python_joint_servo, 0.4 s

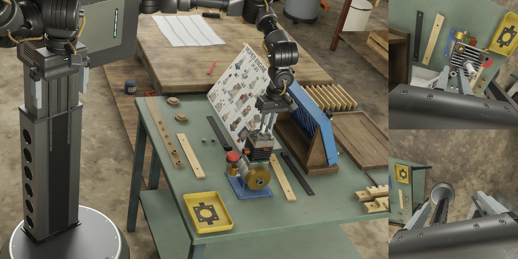R joints -29 146 45 97 -83 47 136, 477 -352 1391, 0 0 -100, 0 -100 0, 110. L joints 99 47 -116 81 -71 9 103, 558 440 1047, 0 0 -100, -36 -93 0, 21. Torso joints 886. Base. Camera 1392 -956 2086, -52 63 -57, 69 71 15
right.servo_j([-0.502, 2.556, 0.794, 1.692, -1.453, 0.813, 2.376])
right.gripper.move(0.110)
left.servo_j([1.721, 0.828, -2.022, 1.421, -1.247, 0.152, 1.793])
left.gripper.move(0.021)
torso.move(0.886)
base.move(0.000, 0.000, 0.000)

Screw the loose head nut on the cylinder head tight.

right.servo_j([-0.503, 2.555, 0.795, 1.694, -1.451, 0.811, 2.379])
left.servo_j([1.700, 0.832, -1.985, 1.418, -1.267, 0.133, 2.649])
left.gripper.move(0.000)
torso.move(0.887)
